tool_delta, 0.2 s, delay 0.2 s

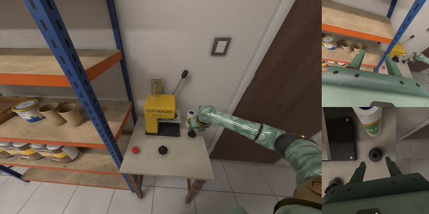R 225 550 465, -4 94 33, 99 0 10, 58. L -419 68 131, 13 39 91, 99 -2 -14, 60. Base. Head -22 38. Camera 646, 0 62 79, 100 0 0

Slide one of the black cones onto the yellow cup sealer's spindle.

R500500519500500500500 L500500500 B500500500 E500500
